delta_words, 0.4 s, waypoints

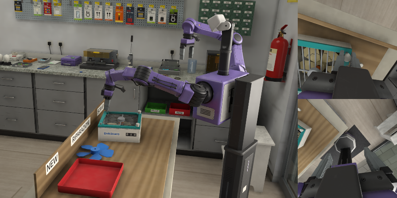R 268 337 2001, 0 100 0, 66 0 75, 94. L -238 648 1798, -14 99 0, 1 0 100, 20. Base. Camera 787, 1 31 95, 100 -5 0

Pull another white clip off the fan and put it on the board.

R right 0 L right 5 up 8 away 2 tipright 1 close 20 B500500500
